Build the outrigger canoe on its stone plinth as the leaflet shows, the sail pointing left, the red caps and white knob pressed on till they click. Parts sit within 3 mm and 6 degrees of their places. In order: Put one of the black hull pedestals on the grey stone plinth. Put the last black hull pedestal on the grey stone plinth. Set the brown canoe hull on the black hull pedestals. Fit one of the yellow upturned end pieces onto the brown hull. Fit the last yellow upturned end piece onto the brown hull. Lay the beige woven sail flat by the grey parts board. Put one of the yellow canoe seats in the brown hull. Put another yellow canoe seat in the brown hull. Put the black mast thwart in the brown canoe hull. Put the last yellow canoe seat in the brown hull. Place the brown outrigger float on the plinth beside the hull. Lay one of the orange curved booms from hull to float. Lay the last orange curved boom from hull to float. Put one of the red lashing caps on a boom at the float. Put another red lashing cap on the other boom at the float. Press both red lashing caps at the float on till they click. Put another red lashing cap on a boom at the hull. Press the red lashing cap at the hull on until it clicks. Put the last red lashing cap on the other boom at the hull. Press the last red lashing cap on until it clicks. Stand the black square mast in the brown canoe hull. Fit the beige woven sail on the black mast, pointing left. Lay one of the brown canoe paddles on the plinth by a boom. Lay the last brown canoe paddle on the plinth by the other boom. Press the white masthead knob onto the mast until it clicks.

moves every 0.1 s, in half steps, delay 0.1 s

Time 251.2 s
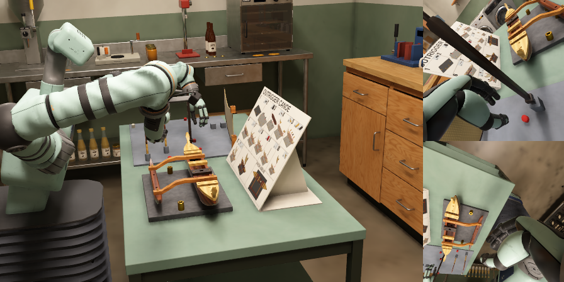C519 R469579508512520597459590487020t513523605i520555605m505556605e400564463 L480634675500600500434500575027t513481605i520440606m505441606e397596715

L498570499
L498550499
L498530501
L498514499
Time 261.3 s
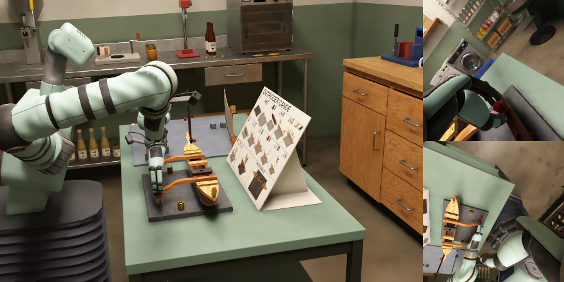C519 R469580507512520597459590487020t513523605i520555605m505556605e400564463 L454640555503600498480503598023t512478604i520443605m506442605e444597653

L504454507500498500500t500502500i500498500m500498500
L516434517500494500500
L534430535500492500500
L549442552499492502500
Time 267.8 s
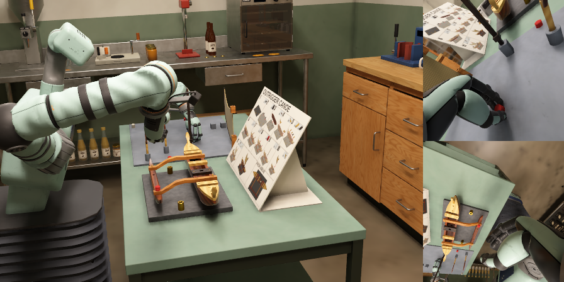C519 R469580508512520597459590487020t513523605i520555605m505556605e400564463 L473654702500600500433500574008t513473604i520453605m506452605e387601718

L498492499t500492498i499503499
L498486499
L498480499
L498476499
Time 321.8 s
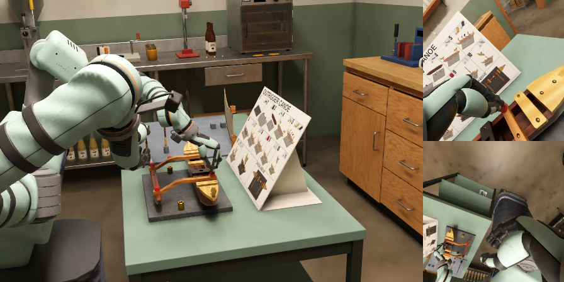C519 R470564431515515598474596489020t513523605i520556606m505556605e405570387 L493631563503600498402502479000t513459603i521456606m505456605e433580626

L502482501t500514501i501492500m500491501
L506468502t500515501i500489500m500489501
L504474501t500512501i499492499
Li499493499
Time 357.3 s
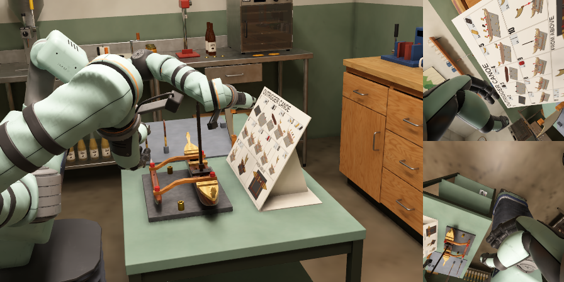C519 R470564431515515598473596489020t513523605i520556606m505556605e404570386 L516589587485534593401497485032t512483604i520439605m505438605e447559593

L536494596489500495500
L531496597487500496500
L525496599487500496500
L518496601489500497500
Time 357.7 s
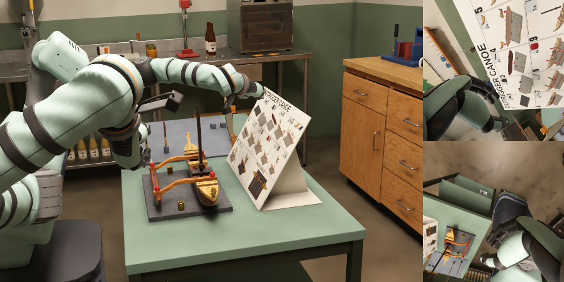C519 R470564431515515598474596489020t513523605i520556606m505556605e405570387 L525588608485543589401498484032t512483604i520439605m505438605e445565604

L511498602489500497500
L507500602487500496500
L501500602487500496500
L492502602487500494500e480508534
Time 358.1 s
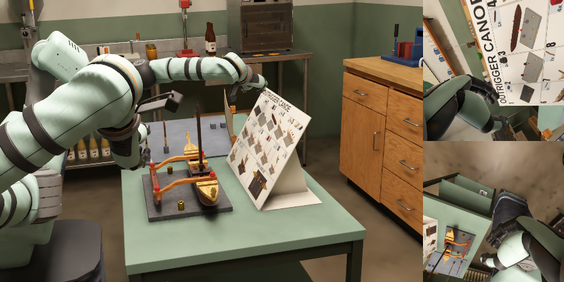C519 R470564431515515598474596489020t513523605i520556606m505556605e405570387 L528588630485552584401498483032t512483604i520439605m505438605e441569612

L487504600487500494500
L478506600489498497500
L471512598488498498500
L466518594487500496500
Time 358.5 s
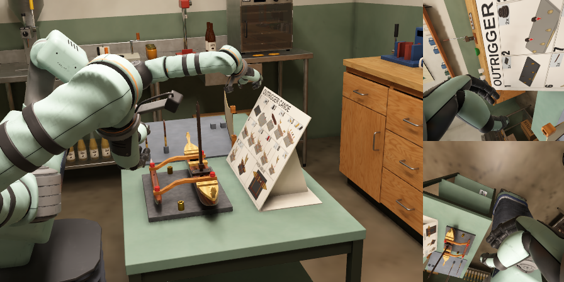C519 R470564431515515598473596489020t513523605i520556606m505556605e404570386 L525590655485561578402500481032t512483604i520439605m505438605e434571622

L461526589487498496500
L454538582487498496500
L460548563489498497500
L473554540490498499500e484516518
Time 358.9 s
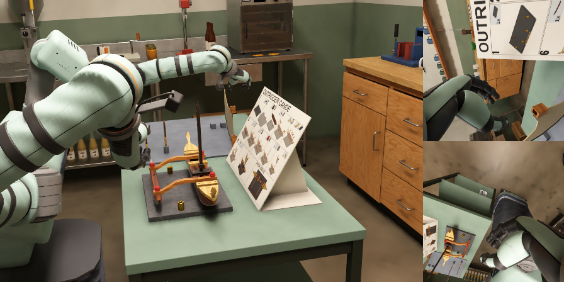C519 R470564431515515598473596489020t513523605i520556606m505556605e404570386 L516598673486569571402500480032t512483604i520439605m505438605e426576631

L484550518492498500500
L492538506
L498522499
L496508499
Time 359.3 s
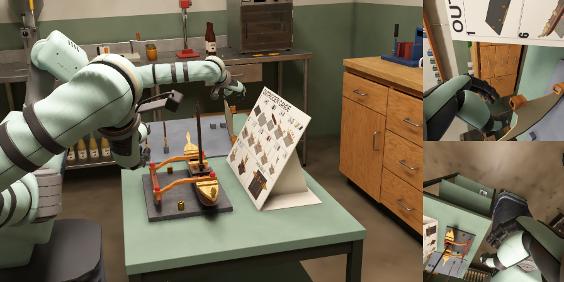C519 R470564431515515598473596489020t513523605i520556606m505556605e405570386 L514609677485572567402500479032t512483604i520439605m505438605e424578633

L496500499
hold
hold
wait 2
L499496498
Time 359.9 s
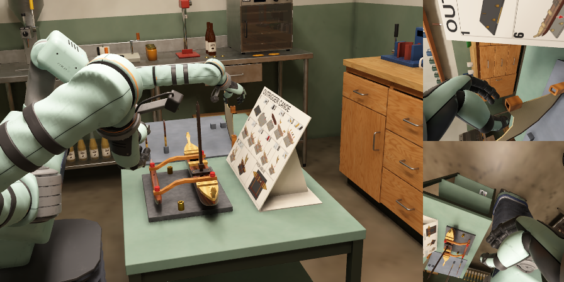C519 R470564431515515598474596489020t513523605i520556606m505556605e405570386 L513610677485572567402500479032t512483604i520439605m505438605e424578633

hold
hold
hold
L496510499504502501500
L494522498506502502500
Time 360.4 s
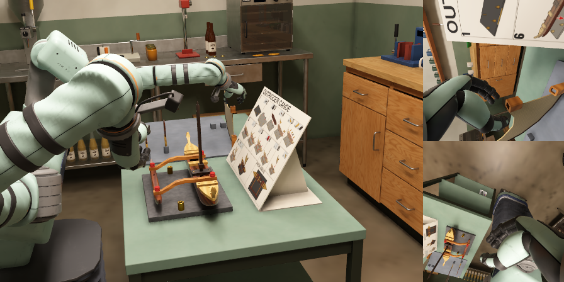C519 R470564431515515598474596489020t513523605i520556606m505556605e405570386 L514610677485572567402500479032t512483604i520439605m505438605e424578633

L494524498
L496522499
L496516501
L498510501
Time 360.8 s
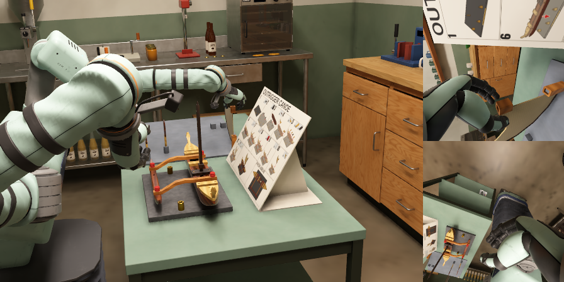C519 R470564431515515598474596489020t513523605i520556606m505556605e405570386 L513615676485570569402500480032t512483604i520439605m505438605e423580634

L498504499
hold
hold
Lt500497500i500502500m500502500
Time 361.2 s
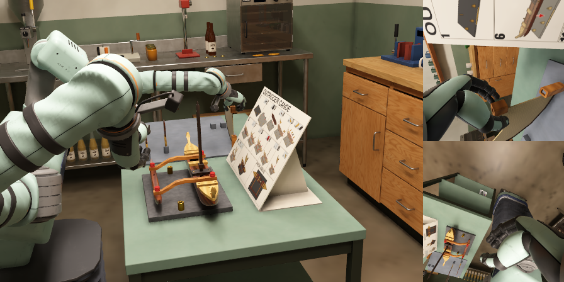C519 R470564431515515598474596489020t513523605i520556606m505556605e405570386 L513617676485570569402499480032t512483604i520439605m505438605e423581634

Lt500495500i500504500m500505500
hold
Lt500496500i500504500m500505500
Lt500496500i500503500m500505500
Li500504500m500505500
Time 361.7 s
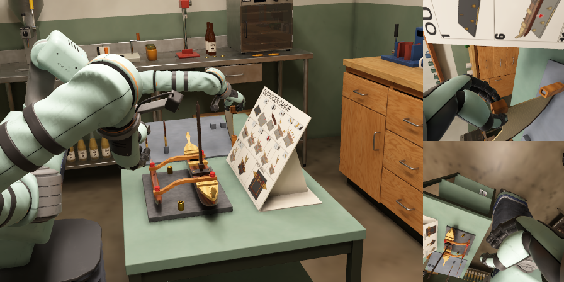C519 R470564431515515598474596489020t513523605i520556606m505556605e405570386 L513617676485571569402499480023t513478604i520443605m505443605e423581634

Lt500497500i500504500m500505500
Lt500497500i500504500m500505500
Lt500501500i500504500m500499500
Lt500499500i500499500m500501499
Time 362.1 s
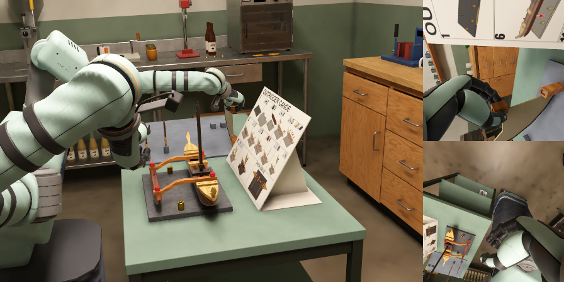C519 R470564431515515598474596489020t513523605i520556606m505556605e404570386 L513617676485571569402499480016t513476605i520448605m505448606e423581634

Lt501489497i499503499m500506498
Lt502479493i498508497m500511496
Lt503474489i498512496m499513494
L496490501
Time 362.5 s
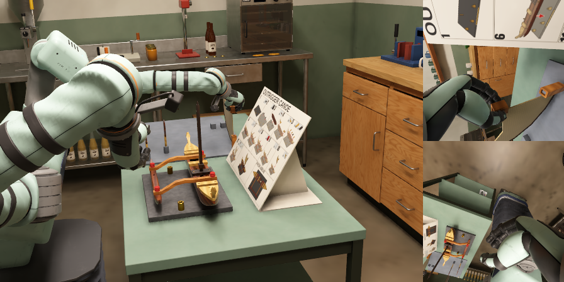C519 R470564431515515598474596489020t513523605i520556606m505556605e405570386 L513617676485571569402499480013t513474604i519448605m505449605e423581634

L498482501i499512496m499514494
L498474499t502476490m500514493
L496466499
L496456499
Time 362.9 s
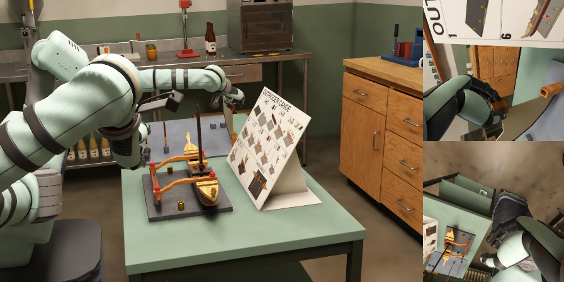C519 R470564431515515598474596489020t513523605i520556606m505556605e404570386 L513612676485571569402499480012t513473604i521448605m506449605e423579634

L496452499
L498454499
L498458499
L498474499
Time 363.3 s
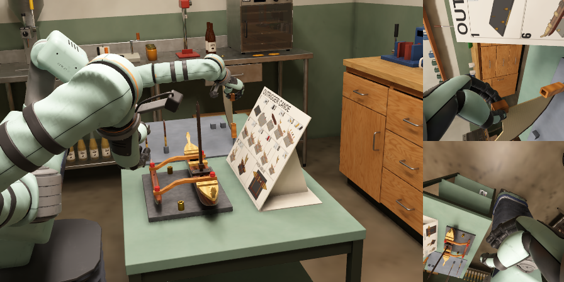C519 R470564431515515598474596489020t513523605i520556606m505556605e404570386 L513604676485571569402500480012t514474604i521448605m506449605e424577633

hold
hold
L496498501
hold
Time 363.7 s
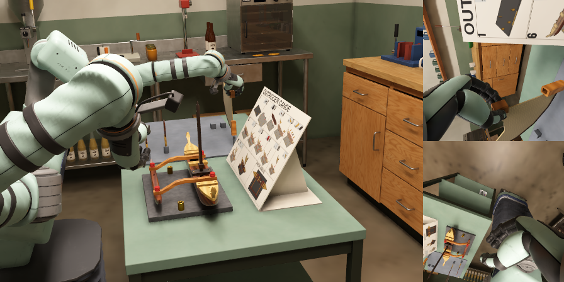C519 R470564431515515598473596489020t513523605i520556606m505556605e405570386 L513602676485571569402499480012t514474604i521449605m506449605e424576632

L496492499
L496474493
L494456486
L489440474502500499500e498474491
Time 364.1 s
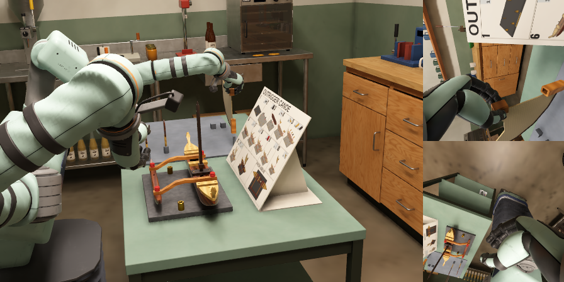C519 R470564431515515598473596489020t513523605i520556606m505556605e404570386 L513599675485571569402499480012t514474604i521449605m506449605e424575632

L486432462e497468491
L485430458
L485432454
L483438451501500502500
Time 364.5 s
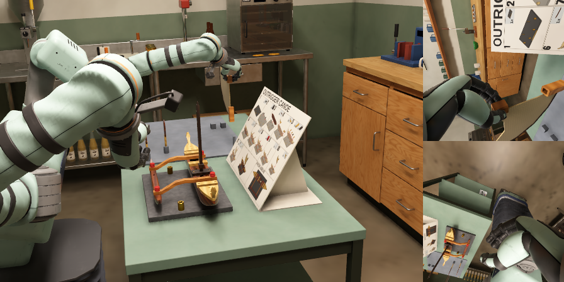C519 R470564431515515598474596489020t513523605i520556606m505556605e404569386 L510583666486570570402500480012t514474604i521449605m506449605e422568630

L484440449
L483442445500502500500
L481444444
L480448442502500501500
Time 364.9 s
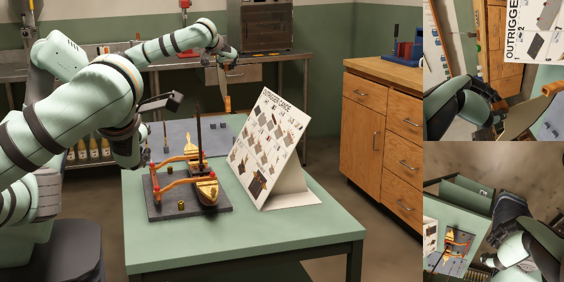C519 R470564431515515598473596489020t513523605i520556606m505556605e404570386 L508572655487569571402500481012t514474604i521449605m506449605e421564629

L479452437
L480454435
L480456435e501470477
L478460433500500500500
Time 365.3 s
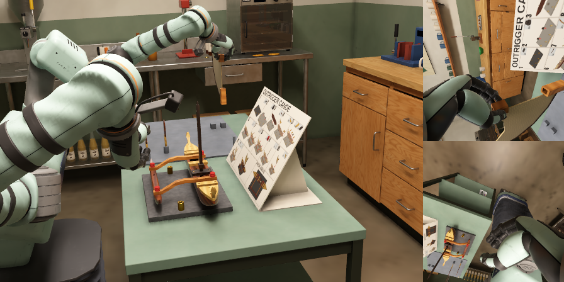C519 R470564431515515598473596489020t513523605i520556606m505556605e404570386 L504562641487569571402500481012t514474604i521449605m506449605e421558626

L479462431
L478462433
L478464433502500501500
L479466431
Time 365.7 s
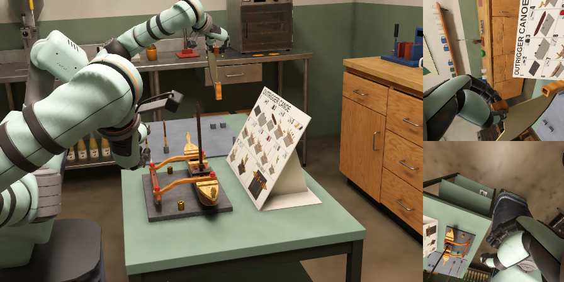C519 R470564431515515598474596489020t513523605i520556606m505556605e405570386 L499553624487568572402501482012t514474604i521449605m506449605e422550619

L476466432
L476464432
L477466430500502500500
L477468430
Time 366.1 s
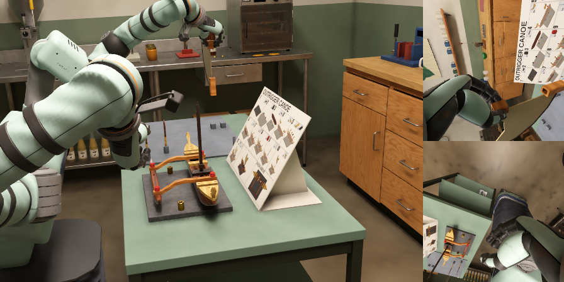C519 R470564431515515598473596489020t513523605i520556606m505556605e405570386 L496547611487568572402501482012t514474604i521449605m506449605e422545614

L477470430
L477472430501500502500
L477476430
L476480428500500500500
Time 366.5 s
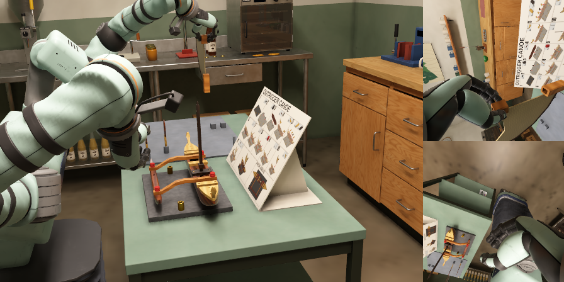C519 R470564431515515598473596489020t513523605i520556606m505556605e405570386 L492541595487567573401500483012t514474604i521449605m506449605e422538605

L476482428
L475488430
L478496435500502500500
L487508461
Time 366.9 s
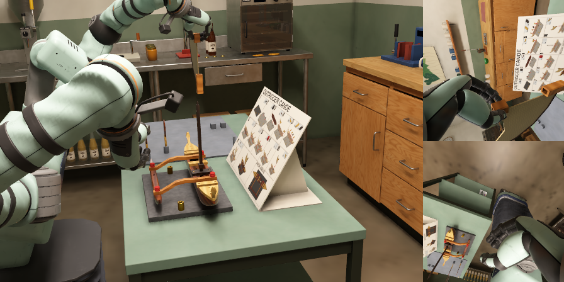C519 R470564431515515598473596489020t513523605i520556606m505556605e405570386 L487538578488567573401500483012t514474604i521449605m506449605e420531593

L495520490500500500500
L497516503
hold
hold
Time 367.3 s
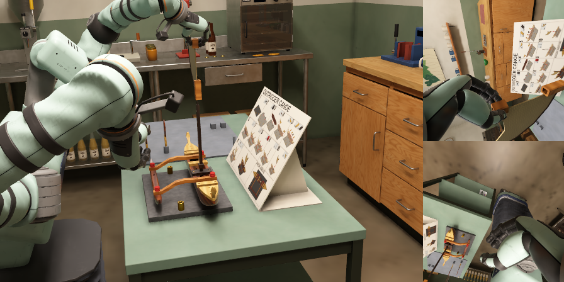C519 R470564431515515598473596489020t513523605i520556606m505556605e405570386 L487542575488566574401500484012t514474604i521449605m506449605e420530591

hold
hold
hold
L496498505
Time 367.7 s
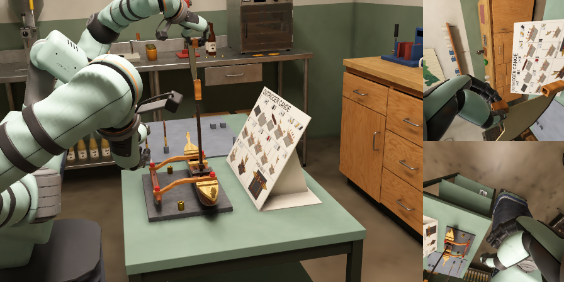C519 R470564431515515598473596489020t513523605i520556606m505556605e405570386 L486541575488566574401500484012t514474604i521449605m506449605e420530591

hold
hold
hold
L496500499
L494502498502498501500
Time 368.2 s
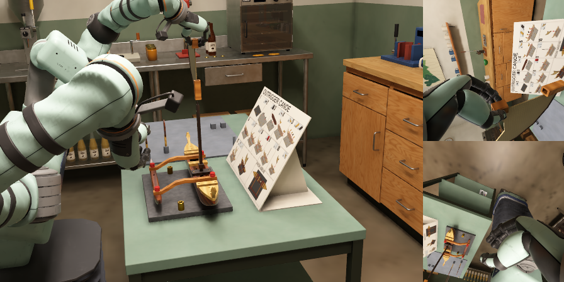C519 R470564431515515598474596489020t513523605i520556606m505556605e405570386 L486541575488566574401500484012t514474604i521449605m506449605e419530591

L494504498
L496506501
L496508501
L497508503
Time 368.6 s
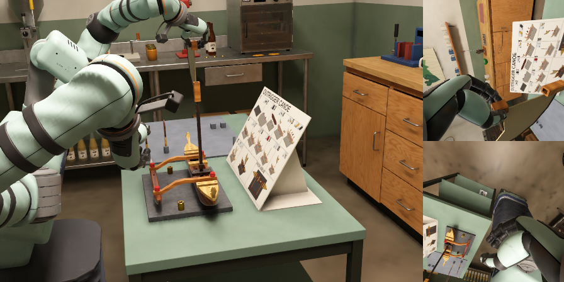C519 R470564431515515598473596489020t513523605i520556606m505556605e405570386 L486543574487566574401500483012t514474604i521449605m506449605e419530591

L497508503
L498508501
L496508501
L496508501
